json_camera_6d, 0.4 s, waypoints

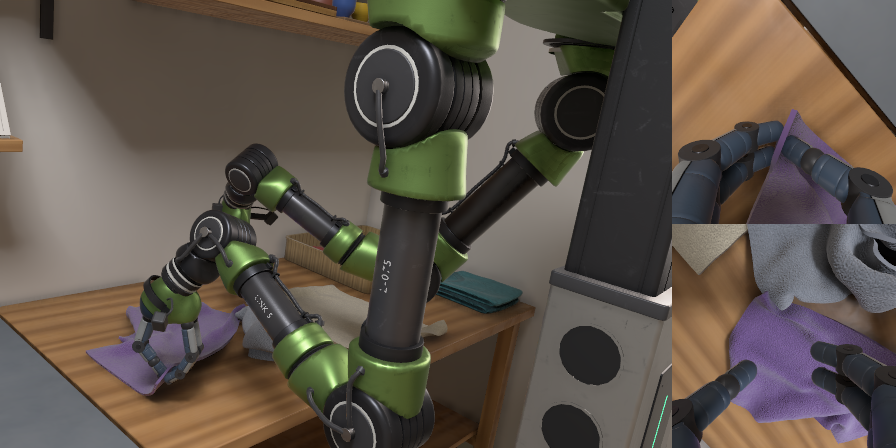R -219 88 1224, -18 94 28, 37 33 -87, 43, tips 0 -30 145, 12 29 146, -12 29 146. L -263 227 936, -13 96 23, -99 -13 1, 0, tips 0 6 142, 12 -9 145, -12 -12 146. Base. Camera 533, 13 -96 -23
{"right": {"position": [-0.219, 0.088, 1.224], "rotation": [0.909, 0.050, 0.413, 0.375, 0.330, -0.866], "gripper": 0.043, "thumb": [0.000, -0.030, 0.145], "index": [0.012, 0.029, 0.146], "middle": [-0.012, 0.029, 0.146]}, "left": {"position": [-0.263, 0.227, 0.936], "rotation": [-0.042, 0.228, -0.973, -0.991, -0.135, 0.011], "gripper": 0.000, "thumb": [0.000, 0.006, 0.142], "index": [0.012, -0.009, 0.145], "middle": [-0.012, -0.012, 0.146]}, "base": [0.000, 0.000, 0.000]}

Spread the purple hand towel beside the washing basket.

{"right": {"position": [-0.240, 0.096, 1.201], "rotation": [0.857, 0.013, 0.515, 0.483, 0.330, -0.811], "gripper": 0.041, "thumb": [0.000, -0.028, 0.145], "index": [0.012, 0.029, 0.146], "middle": [-0.012, 0.029, 0.146]}, "left": {"position": [-0.267, 0.225, 0.934], "rotation": [-0.029, 0.269, -0.963, -0.995, -0.096, 0.003], "gripper": 0.000, "thumb": [0.000, -0.011, 0.133], "index": [0.012, 0.006, 0.138], "middle": [-0.012, 0.006, 0.137]}, "base": [0.000, -0.001, 0.000]}
